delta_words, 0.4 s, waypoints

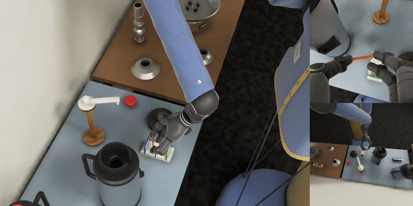R 1 1336 818, -55 83 0, 17 10 98, 38, tips 0 -31 176, 15 35 178, -15 25 176. Base. Camera 1500, 0 80 60, 100 0 0

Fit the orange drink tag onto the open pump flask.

R left 20 up 35 near 54 tipnear 1 ccw 22 close 15t500508498i500488497 B500500500
